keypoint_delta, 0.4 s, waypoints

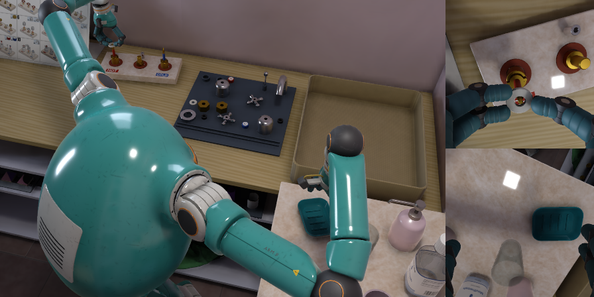R 255 933 677, -1 100 0, -19 0 98, 126, tips 0 -75 146, 12 74 147, -12 74 147. L -407 1074 1544, 9 100 -3, 90 -9 -42, 18, tips 0 20 129, 12 -15 131, -12 -16 130. Base. Camera 1187, 1 73 68, 100 -1 0

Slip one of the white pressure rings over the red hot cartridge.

R500499499t500500500i500500500m500500500 L501503499486501507512498495t500496497i500504498m500503499 B500500500
